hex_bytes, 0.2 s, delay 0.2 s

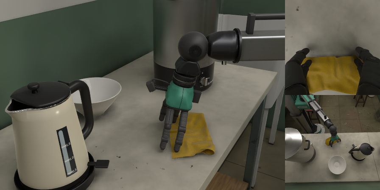R 61 461 706, -22 97 1, 3 0 100, 122, tips 18 -69 147, 18 69 147, -18 70 146, -18 -69 147. Camera 479, -1 44 90, 100 3 0

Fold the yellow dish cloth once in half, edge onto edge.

7597897DB79F8059AF06E800800800800800800800800800800800800
